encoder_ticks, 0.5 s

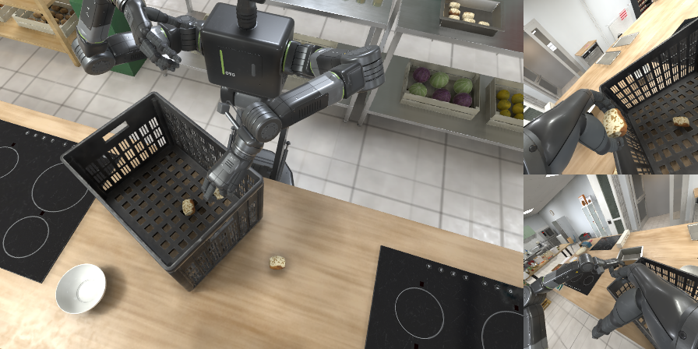R joints 104 33 -31 102 100 -90 92, 324 -46 594, -22 83 -52, 97 22 -5, 96, tips 15 -12 123, 21 106 124, 4 106 125, -13 107 122, -28 104 102. L joints 137 33 -125 87 -63 46 -157, 555 123 364, 6 -12 -99, -91 40 -10, 52, tips 15 -12 124, 24 -79 125, 6 -79 125, -10 -41 58, -22 -41 52. Torso joints 382. Camera 892 339 1134, -46 -14 -87, -31 95 1
3230,2418,1698,3207,3191,1028,3098,96,15,-12,123,21,106,124,4,106,125,-13,107,122,-28,104,102,3606,2422,627,3034,1326,2574,267,52,15,-12,124,24,-79,125,6,-79,125,-10,-41,58,-22,-41,52,382

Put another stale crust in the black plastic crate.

3230,2419,1698,3207,3191,1028,3098,96,15,-12,123,21,106,124,4,106,125,-13,107,122,-28,104,102,3539,2244,584,3001,1344,2608,554,38,15,-19,124,23,-75,125,6,-76,125,-10,-41,59,-21,-41,52,382
